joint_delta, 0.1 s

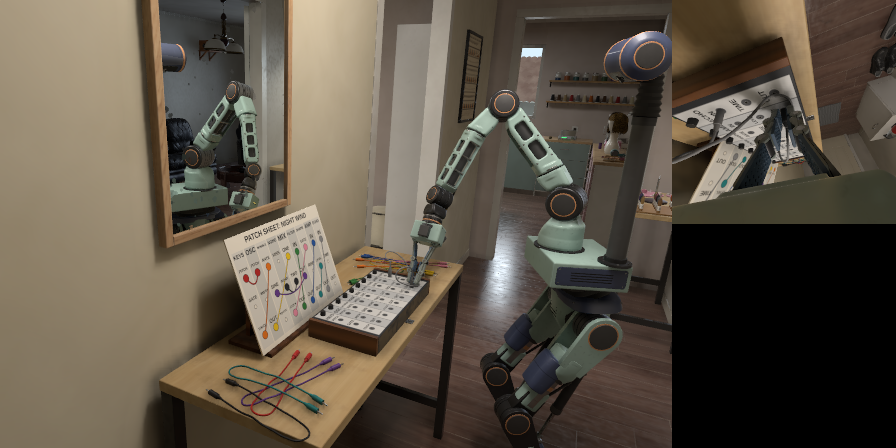R joints 30 34 25 125 56 21 -126, 487 77 878, 26 47 -84, -89 46 -2, 11. Torso joints 359. Base. Camera 622 1502 1450, 8 -96 -28, -99 -9 3

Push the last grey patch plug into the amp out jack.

R506500505501504502494489 B500500500
